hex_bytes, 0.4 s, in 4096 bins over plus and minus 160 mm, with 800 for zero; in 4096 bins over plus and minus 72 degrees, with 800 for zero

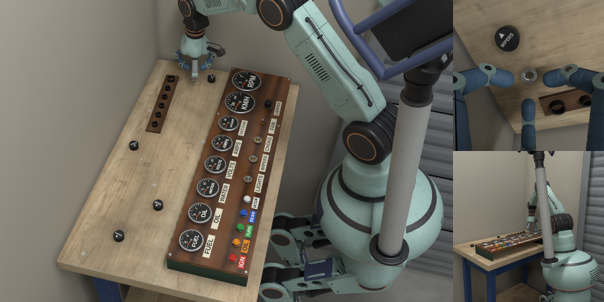R -45 1056 1243, 0 100 -1, -84 0 -54, 37, tips 0 -27 132, 23 13 132, -23 13 132. Camera 1084, 4 75 66, 100 -5 0

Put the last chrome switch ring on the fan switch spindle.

7FB802845800800800C118008268007E77ED80181A7F2801
